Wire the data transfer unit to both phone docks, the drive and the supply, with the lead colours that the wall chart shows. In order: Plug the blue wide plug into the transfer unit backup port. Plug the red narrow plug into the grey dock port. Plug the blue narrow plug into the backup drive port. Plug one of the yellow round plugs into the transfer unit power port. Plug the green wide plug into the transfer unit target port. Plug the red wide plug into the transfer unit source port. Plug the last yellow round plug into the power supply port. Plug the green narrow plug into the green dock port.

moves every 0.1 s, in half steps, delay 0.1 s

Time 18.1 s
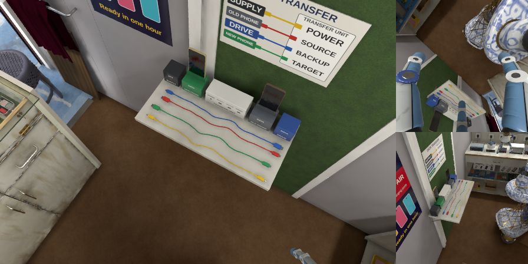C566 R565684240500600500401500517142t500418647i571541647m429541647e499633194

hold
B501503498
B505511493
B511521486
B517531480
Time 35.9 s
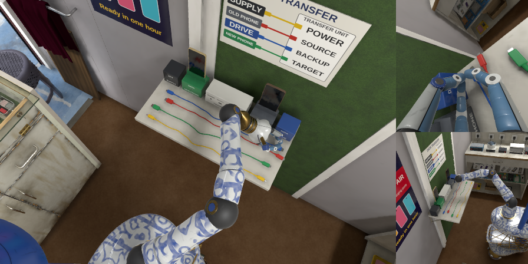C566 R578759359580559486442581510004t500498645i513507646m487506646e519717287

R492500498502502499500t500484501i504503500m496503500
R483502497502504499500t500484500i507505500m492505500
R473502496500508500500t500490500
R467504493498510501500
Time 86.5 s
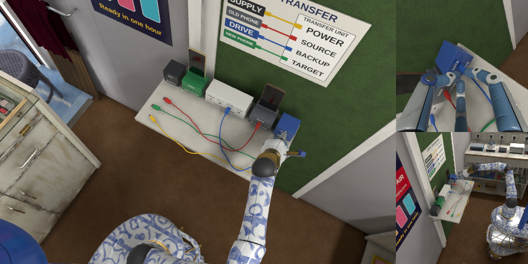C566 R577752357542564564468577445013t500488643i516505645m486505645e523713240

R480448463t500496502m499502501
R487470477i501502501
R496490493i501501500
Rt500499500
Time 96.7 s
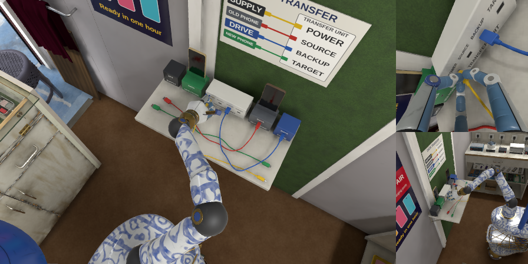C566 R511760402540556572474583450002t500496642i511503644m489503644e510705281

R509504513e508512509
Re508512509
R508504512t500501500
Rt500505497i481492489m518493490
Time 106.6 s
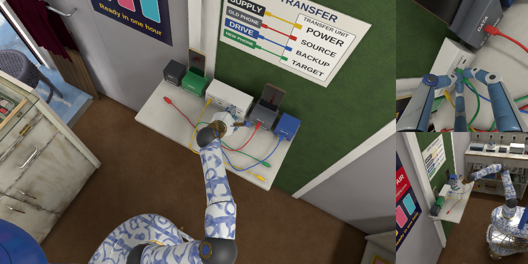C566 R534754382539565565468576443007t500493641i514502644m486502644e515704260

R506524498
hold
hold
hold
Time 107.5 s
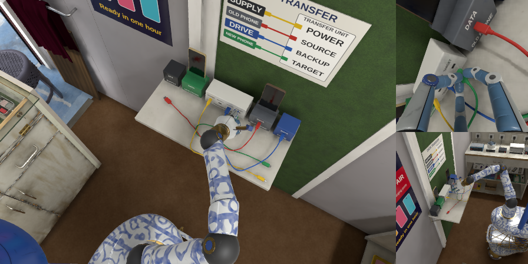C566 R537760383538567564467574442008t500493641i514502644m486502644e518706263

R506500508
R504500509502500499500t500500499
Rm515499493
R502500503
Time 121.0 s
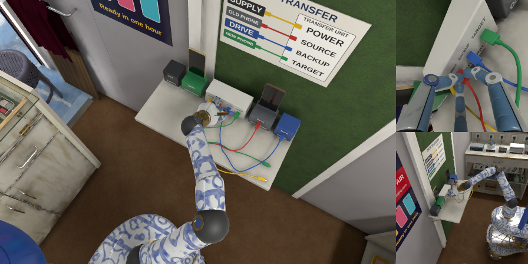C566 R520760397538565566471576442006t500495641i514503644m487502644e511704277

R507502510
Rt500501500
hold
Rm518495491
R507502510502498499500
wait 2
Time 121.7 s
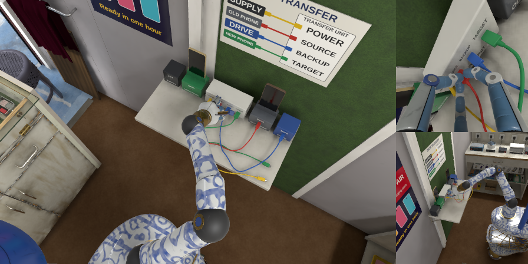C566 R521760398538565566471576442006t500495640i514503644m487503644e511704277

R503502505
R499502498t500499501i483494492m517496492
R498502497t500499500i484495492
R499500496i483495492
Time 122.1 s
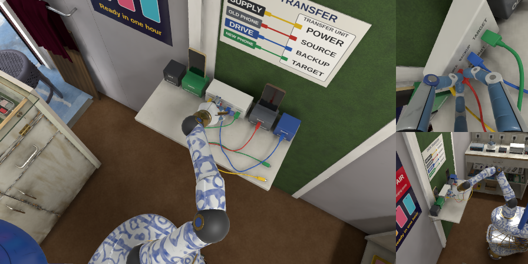C566 R521760397537564567471577442007t500494641i514502644m487502644e511703277

R498500497i483496492
Ri483497492m517498492
R499500498
hold
Ri488497494m512497494
R500500500i496499498m504500498
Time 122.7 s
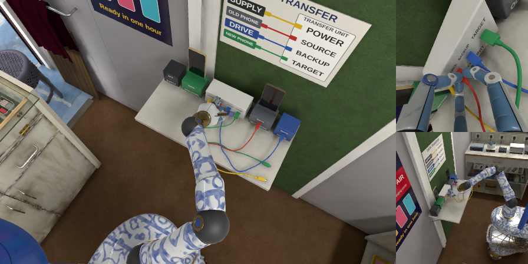C566 R520760397537564567472577442008t500493641i514501644m486501644e511703276

R501498502t500499500i500501500m500501500
Ri501501500m499501500
R500500500t500497500i501501500m499501500
R499500498i501501500
R498500497
R496496493m500501500e504500495
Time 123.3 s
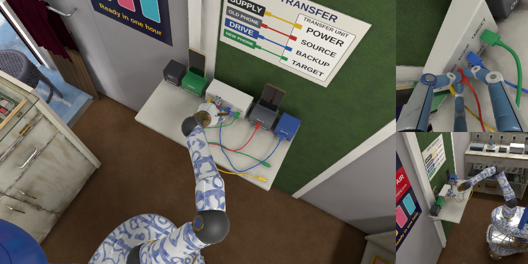C566 R520760397537564567472577442012t500490641i517502645m484502644e511703276

R496492491500502500500
R498482487500506500500
R500472478500514500500
R507462457500526500500t500499501i500501500m499501500
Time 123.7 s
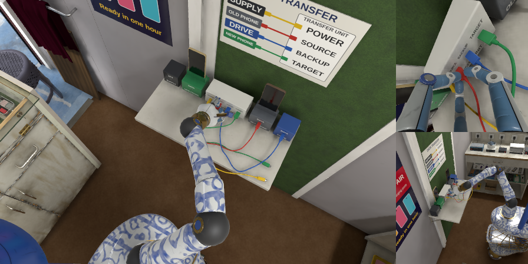C566 R520758395539564566470577443013t500490641i517503645m484503645e510702275

R516460434500540500500t500491506i499507502m500507502
R525466418502548499500t500493504i496504500m504504500
R528474412502550499500t500493503i500505501m500505501
R533484409499550498500t500498501i501502501m499502501e448470472
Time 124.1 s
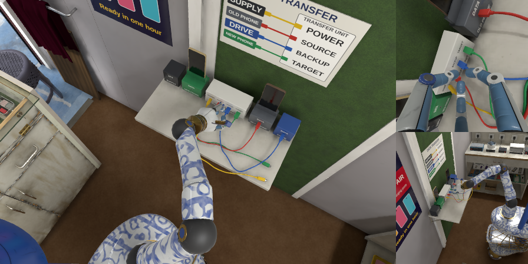C566 R523751382554563555457577453018t500483646i515508646m485507646e500694268

R535490407499552498500e452476479
R536494406500552500500e455480482
R536498406500552500500e460482486
R541504406499552498500e466486492
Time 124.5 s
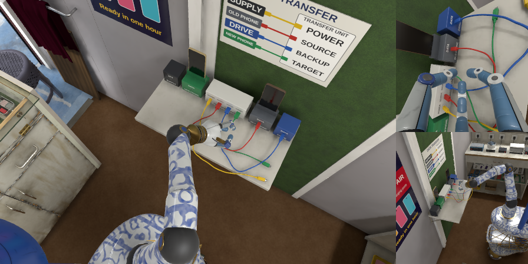C566 R531748362571563533444578472021t500481646i516509647m484509646e490688263

R542508407499552498500e473490496
R542512407500552500500e486494500
R544520411502552499500e501500504
R546530417501550497500e518508509
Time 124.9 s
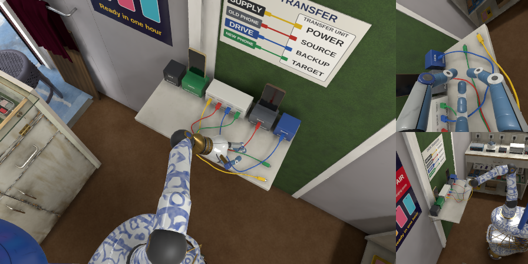C566 R538749344578562509439578491021t500481646i516509647m484509647e484685261

R542536429499546498500e533514514
R534536451500534500500e540516514
R523532473500520500500
R511520488498510501500
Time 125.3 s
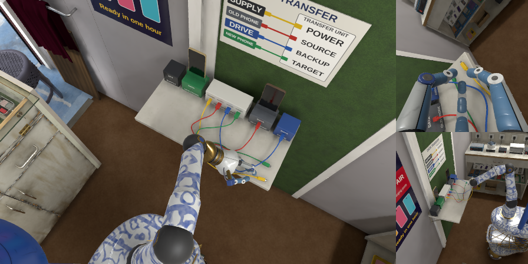C566 R547756328577561484440579513021t500481646i516509647m484509647e489687263

hold
hold
hold
R530510506m499500500
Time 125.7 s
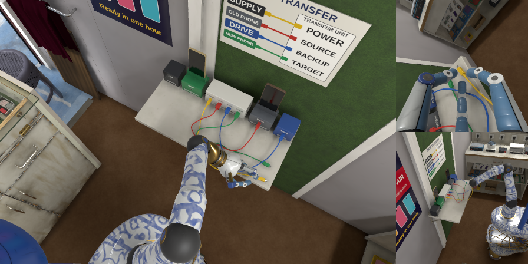C566 R549759325576562478441579516021t500481646i516509647m484509647e492689264

R558520512502502499500
R553526508
R527524501
R511524498
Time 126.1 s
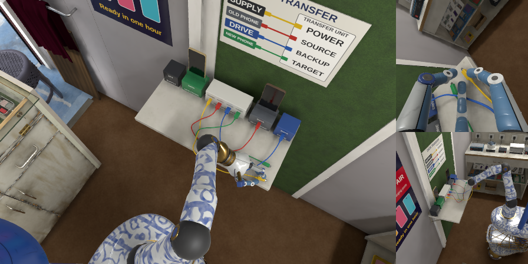C566 R557762327576562478441579517022t500481647i516509647m483509647e498692266

R503522498
R500514500
hold
Rm500503501
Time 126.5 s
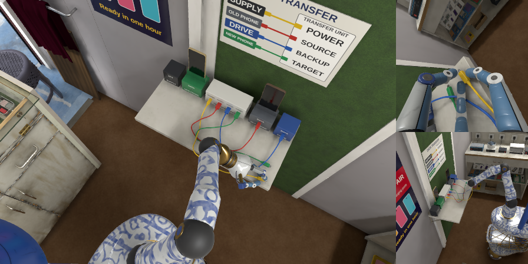C566 R559767326576561478441579518021t500481647i516507646m483507646e500694267

Ri501504501m500504501
Rt500503500i498502501m502502501
Rt500505500i496501501m504500501
R500506500t500505500i495500500m505500500
R500506500t500504500i495500500m505500500
R500506500t500503498i495500498m505500498
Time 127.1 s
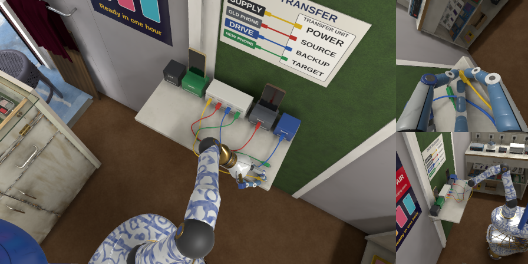C566 R559767326576561478441579518013t500486647i514505646m486505646e501694267

Rt500507496i489497495m511497495
Rt500511494i484494491m516494491
R500504500t500510495i483494491m517494491
Rt500506497
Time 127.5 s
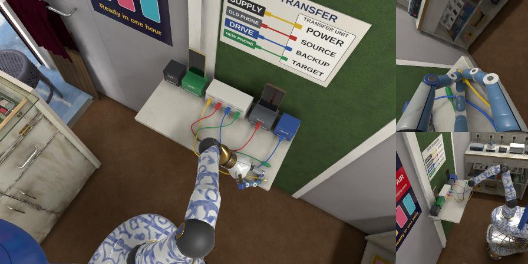C566 R559768326576561478441579517006t500491644i511503645m488503645e501694267

R500502500
hold
R500504500
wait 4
R500506500498500501500e521512496
Re546528486
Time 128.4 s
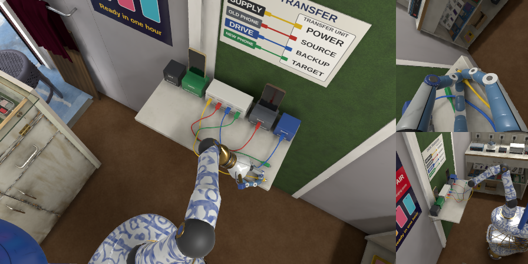C566 R559768326576561478441579518003t500494643i511501645m488501645e501694267

Re562540481
Re566548480
Re568554483
Re568560486
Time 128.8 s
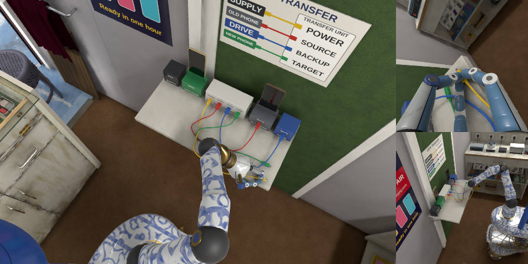C566 R558768326576561478441579517004t500493643i511500645m488500645e512701264

Re548546492
hold
hold
R503490501e487486499
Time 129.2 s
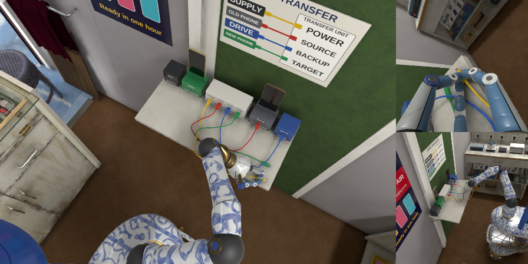C566 R559768326576561478441579517004t500493643i511500645m488500645e521709262

R500476500e472470497
R485470503500498500500e470470498
R467470508500496500500e477478501
R442462514500492500500e468472502
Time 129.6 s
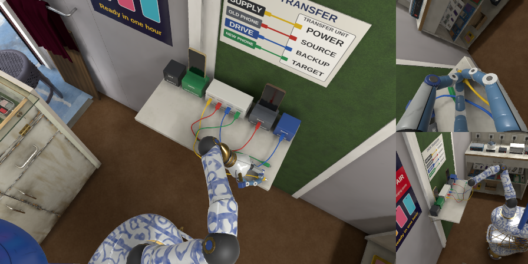C566 R558764327576561478441579517003t500494643i511501645m488501645e517705262

R418452521500486500500e442452503
R402448526500480500500e435450500
R397450530500476500500e447464499
R398456531498474501500e461476499
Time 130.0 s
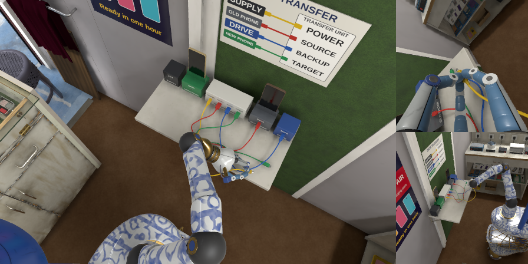C566 R544756330578561484440579512003t500494642i511501645m488501645e506697262

R397462533498470501500e471482503
R397470537498468501500e476486507
R398476539501468502500e478490514
R400482545500466500500e480492520
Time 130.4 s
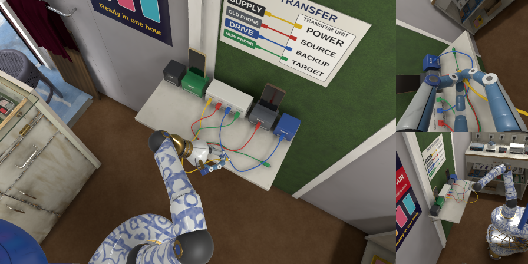C566 R520747338579561503439579497003t500494642i511501645m488501645e499692262

R402488548500466500500
R405496556498464501500
R410500560499464503500
R414504566501464502500
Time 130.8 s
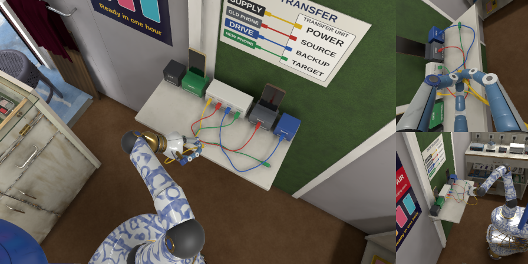C566 R499744349577561522442580482003t500494642i511501645m488501645e494690268

R419510570500466500500e481502547
R424514577500466500500e488508554
R430516583501464502500e492514556
R433520588501464502500e497522560
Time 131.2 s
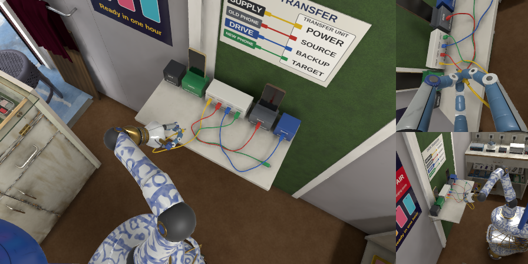C566 R483746362570561537447579470003t500494642i511501645m488501645e489690278

R441524592501466502500e501528567
R453526599501466502500e507534568
R463526604503466501500e508540567
R477528609503468501500e512548564
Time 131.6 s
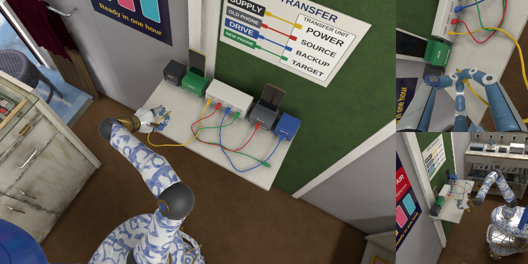C566 R470750381559561553456579457003t500494642i511501645m488501645e488696292

R488530611503470501500e513552563
R499532611503474501500
R508530605503480501500
R511522582502486499500
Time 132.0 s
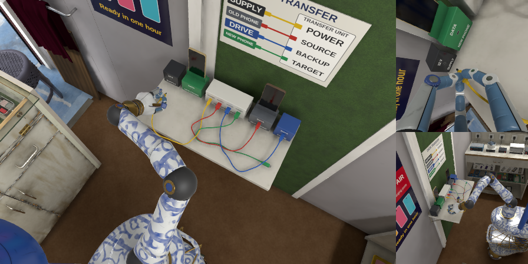C566 R465757407545562565466579448003t500494642i511501645m488501645e490706306

R511514553502490499500
R507506524
hold
R503500501
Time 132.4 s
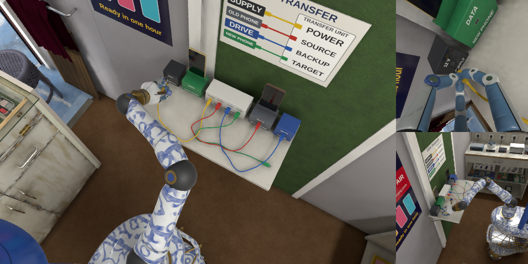C566 R466760420540561568470579446003t500494642i511501645m488501645e490713312

hold
hold
hold
R507500510507502503500
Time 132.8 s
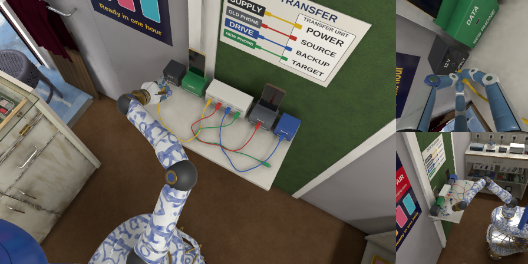C566 R466761420540561568471579447003t500494642i511501645m488501645e490713312

R512502521509504503500
R511502519507504503500
R506500513
R506498508
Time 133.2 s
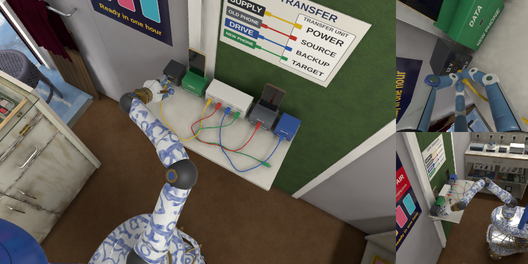C566 R468761423541559570468581451003t500494642i511501645m488501645e490714313

R506500508t500505498
R504500507
Rm516495491
hold
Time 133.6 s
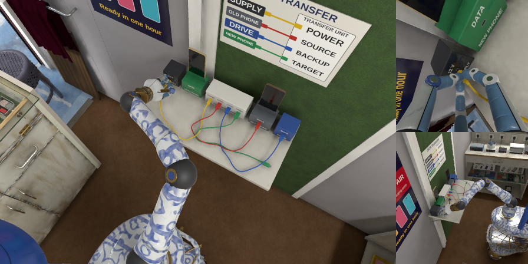C566 R468761424541559570468581451002t500495642i511502645m488502645e490714314

hold
R506502508t500506496i481493488m521492487
R508502512t500507496i480492487
R509504513m522491486
R510504515
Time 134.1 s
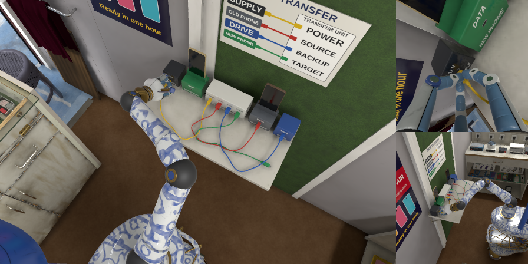C566 R469760424541559570468581451002t500496642i510502645m488502645e490715314

R511504517
R512504518t500505497
R514506517t500506497m521492487
R513508516
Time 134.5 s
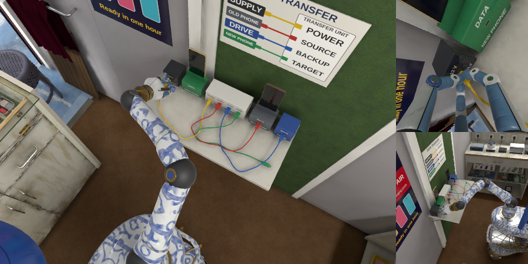C566 R469760425541559570468581451000t500498641i511503645m489503645e489715315

R513508516
hold
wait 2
R511508512
R509506511
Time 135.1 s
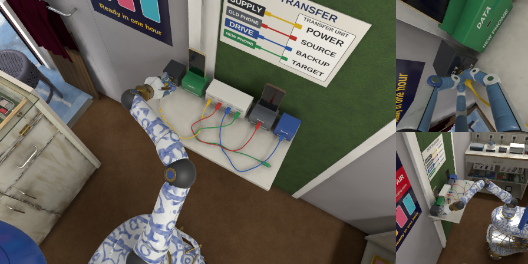C566 R469760426541559570468581451000t500500640i511503645m489504645e489715315

hold
R512506511
hold
R512506514
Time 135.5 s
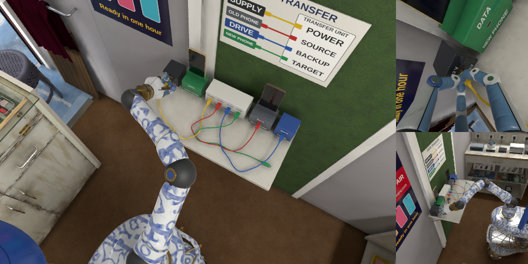C566 R469760426541559570468581451000t500500640i511503645m489504645e489715315

hold
R511506512
hold
hold
Ri478491487m521490487
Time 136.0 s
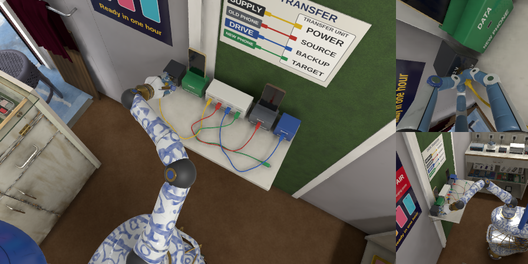C566 R469759426541559570468581451000t500500640i511503645m489504645e489715315

R512504511m521490486
hold
R509504511t500504497i478491486
hold
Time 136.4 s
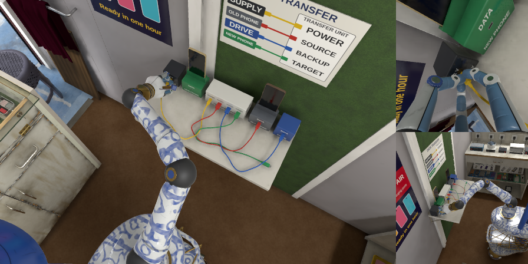C566 R470760427541559570468581451000t500499640i511503645m489504645e489716315

R508502509
hold
R508502509
hold
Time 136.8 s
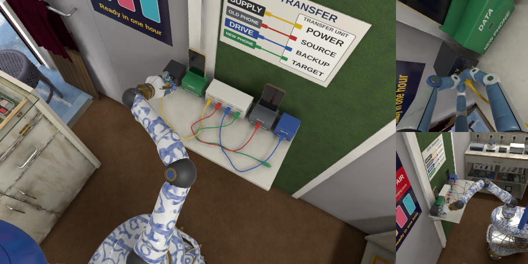C566 R470759427541559570468581451000t500500640i511503645m489504645e489716315

hold
R508504512
hold
R508504512
hold
R505504504
R501504497
R499504496
R499502496
